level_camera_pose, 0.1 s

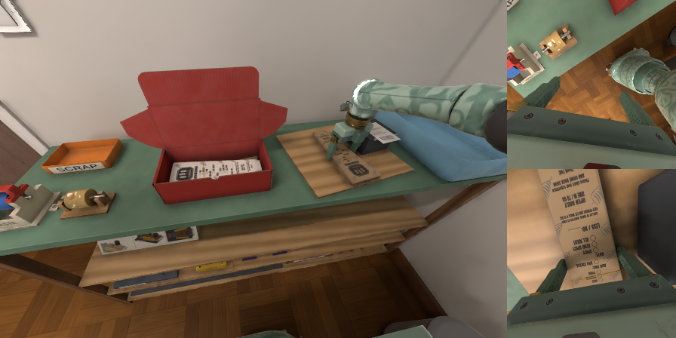R 317 418 487, 0 100 1, 95 0 31, 91. L -412 219 157, 8 100 5, 82 -3 -57, 110. Base. Head -10 46. Camera 448, 0 72 70, 100 0 0
R579605372500600501595500531091 L397555289508600505582497443110 B500500500 E500500

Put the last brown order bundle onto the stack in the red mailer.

R579594369500600501593500537081
